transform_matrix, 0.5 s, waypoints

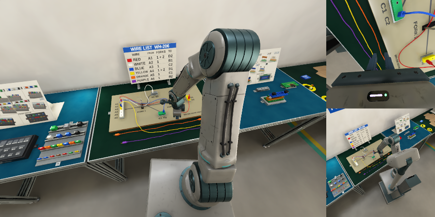R 457 68 957, 8 -10 -99, 99 -5 9, 22. Base. Camera -1 151 1605, 62 2 -78, 3 -100 0
matrix: 0.061 0.995 0.082 0.457 0.993 -0.053 -0.103 0.068 -0.098 0.088 -0.991 0.957; gripper: 0.022
base: 0.000 0.000 0.000

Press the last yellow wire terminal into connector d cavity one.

matrix: -0.117 0.982 0.147 0.450 0.779 0.183 -0.600 -0.060 -0.616 0.044 -0.786 0.922
